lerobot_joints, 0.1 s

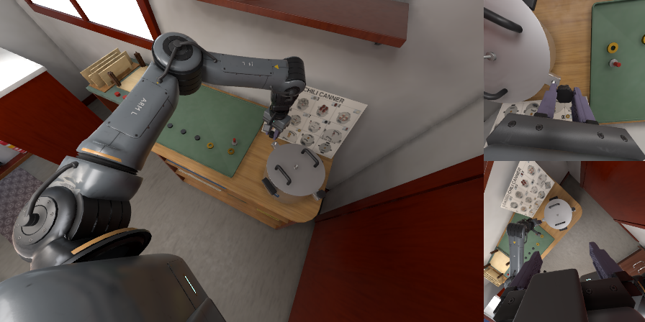R joints 153 1 -139 53 74 110 -54, 450 -13 745, 16 11 -98, -31 -94 -16, 94. L joints 102 31 -116 73 -74 15 136, 592 266 217, 0 0 -100, -7 100 0, 30. Torso joints 767. Base. Head 47 63. Camera 203 46 790, 31 33 -89, 73 -68 0
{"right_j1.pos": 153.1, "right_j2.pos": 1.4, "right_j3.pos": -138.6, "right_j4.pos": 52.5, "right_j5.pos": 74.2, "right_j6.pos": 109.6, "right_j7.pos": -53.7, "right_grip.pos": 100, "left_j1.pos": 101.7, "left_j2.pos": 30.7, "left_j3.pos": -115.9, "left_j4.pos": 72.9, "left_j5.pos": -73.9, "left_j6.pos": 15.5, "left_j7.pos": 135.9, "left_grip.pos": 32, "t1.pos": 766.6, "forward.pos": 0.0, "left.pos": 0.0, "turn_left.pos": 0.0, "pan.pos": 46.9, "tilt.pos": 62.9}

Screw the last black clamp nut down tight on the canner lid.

{"right_j1.pos": 153.1, "right_j2.pos": 1.4, "right_j3.pos": -138.5, "right_j4.pos": 52.5, "right_j5.pos": 74.1, "right_j6.pos": 109.7, "right_j7.pos": -53.8, "right_grip.pos": 100, "left_j1.pos": 102.2, "left_j2.pos": 27.5, "left_j3.pos": -115.6, "left_j4.pos": 70.4, "left_j5.pos": -74.8, "left_j6.pos": 16.8, "left_j7.pos": 148.0, "left_grip.pos": 0, "t1.pos": 766.1, "forward.pos": 0.0, "left.pos": 0.0, "turn_left.pos": 0.0, "pan.pos": 46.8, "tilt.pos": 62.9}
